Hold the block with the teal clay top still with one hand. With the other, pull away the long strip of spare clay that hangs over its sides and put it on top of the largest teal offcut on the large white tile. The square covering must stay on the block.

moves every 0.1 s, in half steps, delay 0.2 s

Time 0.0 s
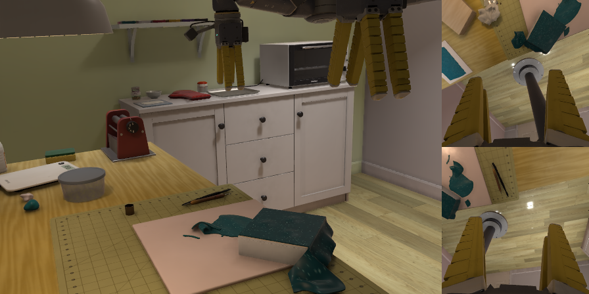C514 R506527522500600500487500599110e575477573 L550516399500600500486500599110e586467322

hold
R500502496500498500500 L500502502
R502506490498494500495 L500504504
R504510478494486502500 L502508506
R506516466490478504496 L502514510500498500497
R507520454488472504500 L502518514
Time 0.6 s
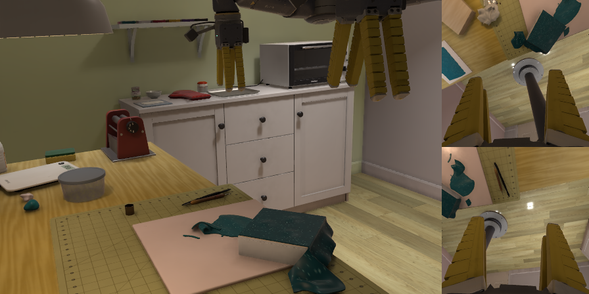C514 R507528519500600498482502598105e575479573 L551516400500600500486500599110e586468322

R509524450488468504495 L502522516500498500500
R509524446488466506500 L502526520500498500500
R509526446486466506496 L502530524500496500495
R509526446486466504500 L504534526500496500500
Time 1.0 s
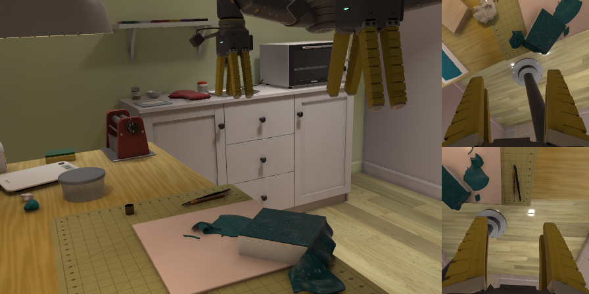C514 R508532510498600490463508592097e575484571 L551520403500600500485500599107e584470323

R509526446486466504495 L504538528500496500497
R509524444486466506500 L504540530
R509526446486466506495e504546474 L504540530500496500497
R509524446486466504500e502546472 L504538530
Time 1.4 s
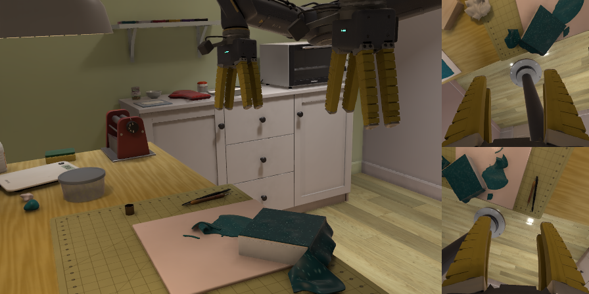C514 R510539497498598479438516577089e575495566 L552529409500600500482500598099e580476329

R511526446486466504496 L504538530502496500497
R509526446486466506500 L502538530502496500500
R509526446486466506495 L504540530500496502497
R509524446486466506500 L504540530500496502500
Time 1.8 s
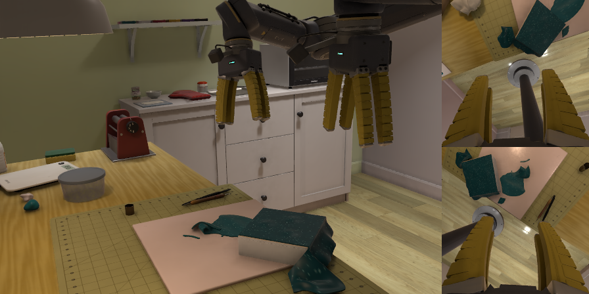C514 R513544486501595469420520557081e576503560 L553537416500600500479500598094e577482333

R511524448488466504495 L504540530500496500497
R509524448488468504500 L504538528500496500500e492536524
R509526446486468506495 L504538530500496500496
R511526446486466506500 L504538530500496500500
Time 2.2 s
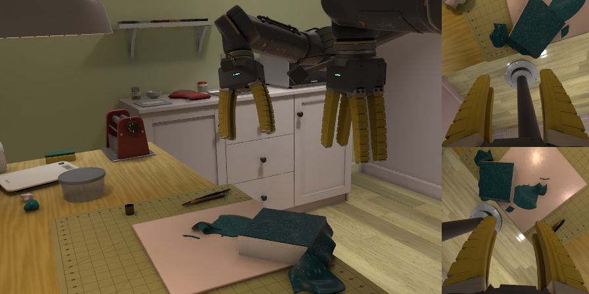C514 R515549474507592461408521533072e575510552 L554546422500600500476500597089e575489339

R511524446486466506495 L504540530500496500497
R509524446486466504500 L504540530
R509524446486466504495 L504538530502496502497
R511526446486466506500 L502538530502496502500
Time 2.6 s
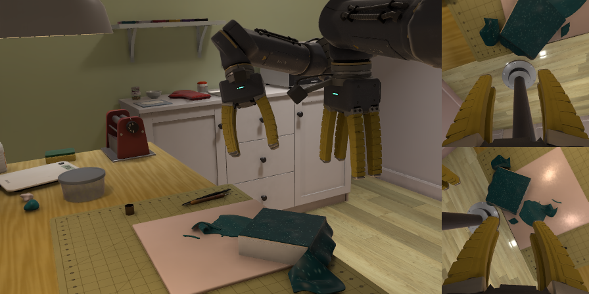C514 R517554463515588455402520506063e575515542 L555554429501600499474501596083e573495345

R511526446488466506495 L504540530500496500497
R509524448488466506500 L504538530500496500500
R509524448486468506495 L504540530500496500497
R511524448486468506500 L504538528e502534526
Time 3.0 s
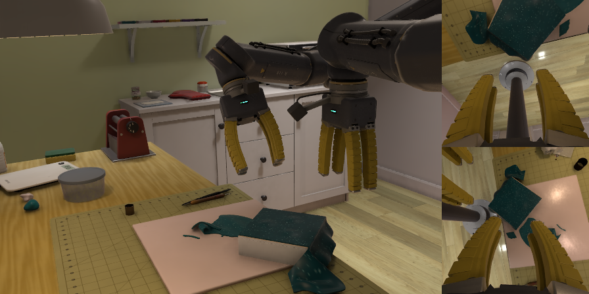C514 R519560451524584451403515479055e575518530 L555562435500600500471500596078e572501351

R511524446488466504495 L504534528500496500497
R511524446488466506500 L504532522
R511524446486466506495 L504528522502498502500
R509524452488468506500 L502522518502498502500e496508514
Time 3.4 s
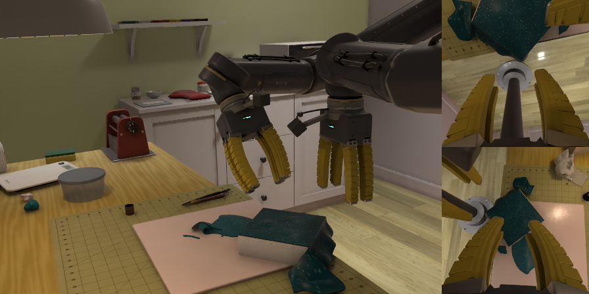C514 R521565440533580450411509455047e574518516 L556570441501600499468501595073e572507356

R507520454490472504500 L500518514500498500500
R505516464492478504500 L500512510
R504512476494484504500 L502510508
R502508486
